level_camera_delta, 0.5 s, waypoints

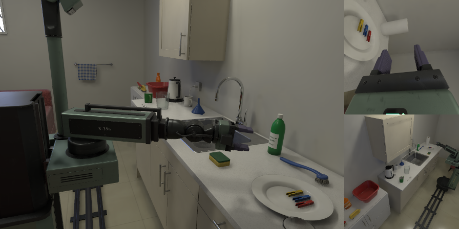R 271 301 746, 99 8 -13, 8 -100 -1, 56. Base. Camera 1441, 1 28 96, 100 -3 0

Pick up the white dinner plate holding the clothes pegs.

R500528500500500500500
